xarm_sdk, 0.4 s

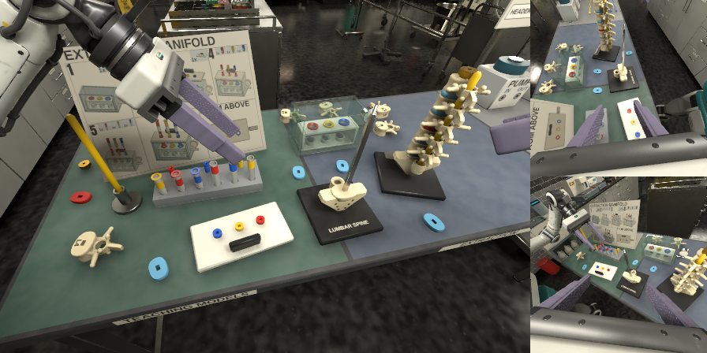R 374 -229 298, 34 66 -67, 66 -68 -33, 128. L 458 88 198, 12 -61 -79, -96 -27 6, 69. Base. Head 5 46. Camera 150 7 442, 69 6 -72, 9 -100 0
right.set_servo_cartesian([373.8, -229.2, 298.2, -153.9, -41.5, 26.1])
right.set_gripper_position(850)
left.set_servo_cartesian([458.1, 88.3, 198.3, 175.3, -37.9, -71.4])
left.set_gripper_position(458)
base.move(0.0, 0.0, 0.0)
head.move(5.1, 46.2)

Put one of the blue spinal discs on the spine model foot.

right.set_servo_cartesian([373.5, -229.1, 298.4, -153.7, -41.6, 26.1])
left.set_servo_cartesian([524.0, 32.8, 160.1, 179.0, -27.7, -77.0])
